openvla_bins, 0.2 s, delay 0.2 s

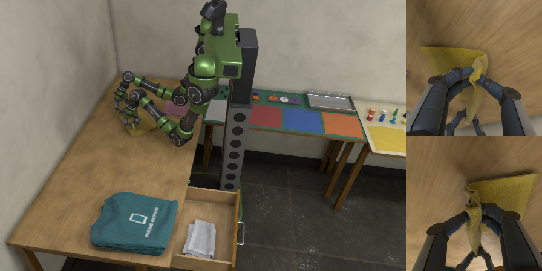R -515 -151 2093, 3 86 52, 83 -31 46, 3, tips 0 -10 144, 12 10 146, -12 10 145. L -435 -68 1998, -3 59 81, -83 43 -34, 1, tips 0 9 143, 12 -10 145, -12 -9 146. Base. Camera 2113, 5 -76 -65

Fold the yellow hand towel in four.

128 128 128 128 128 128 0 128 128 128 128 128 128 128 128 128 128 128 128 128 128 128 0 128 128 128 128 128 128 128 128 128 128 128 128
